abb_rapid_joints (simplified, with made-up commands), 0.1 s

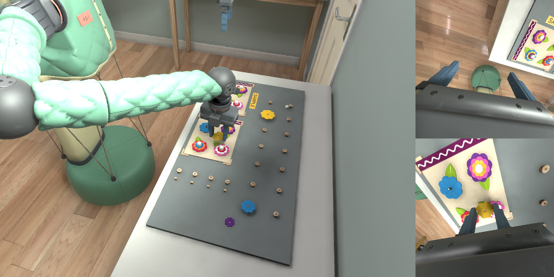R joints 105 58 -116 109 -87 75 -30, 736 -345 60, 0 0 -100, 98 -19 0, 36. L joints 94 49 -84 118 -84 96 -110, 668 176 208, 0 0 -100, 0 -100 0, 110. Torso joints 581. Camera 838 -1006 739, -14 68 -72, 98 21 0
T_ROB_R: MoveAbsJ [105.2,58.0,-115.6,109.0,-87.1,75.2,-30.0], v10, fine, tool0;
T_ROB_R: g_MoveTo 36.4;
T_ROB_L: MoveAbsJ [94.0,49.3,-84.0,118.4,-83.9,96.5,-110.5], v10, fine, tool0;
T_ROB_L: g_MoveTo 110.0;
Set_torso [580.8];

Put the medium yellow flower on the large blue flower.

T_ROB_R: MoveAbsJ [105.0,57.7,-115.1,113.9,-88.2,75.2,-28.1], v300, fine, tool0;
T_ROB_R: g_MoveTo 35.3;
